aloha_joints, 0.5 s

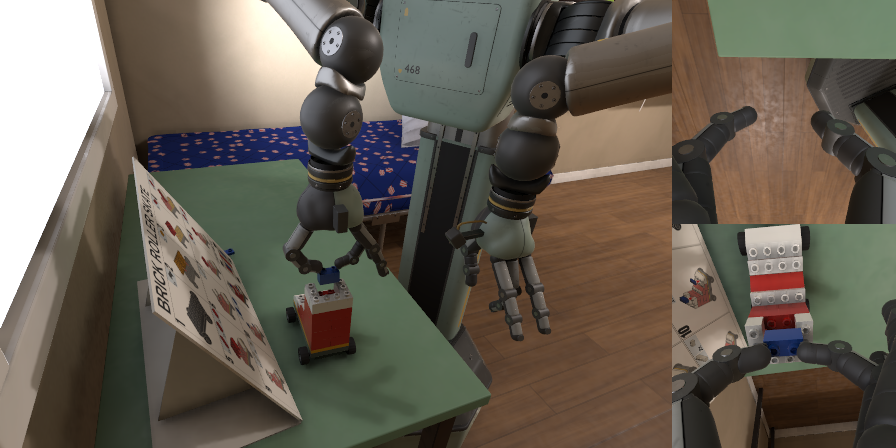R joints 106 -3 -115 78 -67 23 26, 538 58 164, -3 1 -100, -83 56 3, 19, tips 0 -19 129, 23 82 144, 0 17 131, -23 81 144. L joints 113 53 -126 134 -68 -2 -138, 379 252 130, -1 0 -100, -56 -83 0, 44, tips 0 32 145, 23 -103 129, 0 -30 147, -23 -103 129. Torso joints 682. Base. Camera 927 355 530, -70 -51 -50, -62 79 5
[1.964, 0.920, -2.193, 2.331, -1.193, -0.031, -2.406, 0.35, 0.000, 0.032, 0.145, 0.023, -0.103, 0.129, 0.000, -0.030, 0.147, -0.023, -0.103, 0.129, 1.852, -0.056, -2.014, 1.354, -1.171, 0.396, 0.446, 0.15, 0.000, -0.019, 0.129, 0.023, 0.082, 0.144, 0.000, 0.017, 0.131, -0.023, 0.081, 0.144, 0.682, 0.000, 0.000, 0.000]

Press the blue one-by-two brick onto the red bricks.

[1.964, 0.921, -2.194, 2.331, -1.192, -0.031, -2.407, 0.35, 0.000, 0.032, 0.145, 0.023, -0.103, 0.129, 0.000, -0.031, 0.146, -0.023, -0.102, 0.130, 1.853, -0.064, -2.024, 1.352, -1.175, 0.387, 0.441, 0.03, 0.000, -0.007, 0.122, 0.023, 0.078, 0.145, 0.000, -0.001, 0.120, -0.023, 0.079, 0.145, 0.682, 0.000, 0.000, 0.000]
